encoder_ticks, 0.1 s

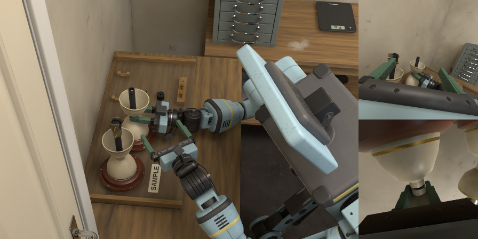R joints 8 30 19 123 -45 -28 75, 477 -524 148, 89 -44 12, 44 90 0, 37. L joints 84 -9 -52 91 -112 35 -20, 469 -272 323, 9 -100 3, -100 -9 -1, 110. Torso joints 335. Base. Camera 822 651 1523, -27 -60 -76, -92 40 1
2138,2388,2263,3444,1533,1727,2905,37,3000,1951,1453,3087,769,2446,1819,110,335,0,0,2048

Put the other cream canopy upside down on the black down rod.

2138,2386,2264,3441,1531,1731,2907,47,3000,1951,1453,3087,769,2446,1819,110,335,0,0,2048
